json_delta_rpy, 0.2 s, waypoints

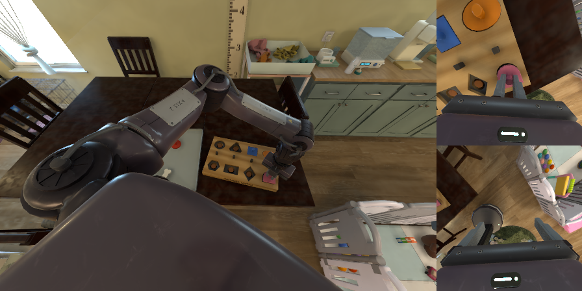R 431 -410 300, 0 0 -100, 0 -100 0, 110. L 463 -3 64, 0 0 -100, -11 -99 0, 15. Base. Head 35 55. Camera 116 38 674, 47 33 -82, 57 -82 0

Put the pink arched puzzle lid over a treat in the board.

{"right": {"position": {"x": -0.1, "y": 0.3, "z": 0.1}, "rotation": {"roll": -0.1, "pitch": -0.1, "yaw": 0.0}}, "left": {"position": {"x": -0.3, "y": 2.4, "z": 0.2}, "grip": 0.10}, "base": {"forward": 0.0, "left": -0.1, "turn_left": 0.0}, "head": {"pan": -0.1, "tilt": 0.0}}
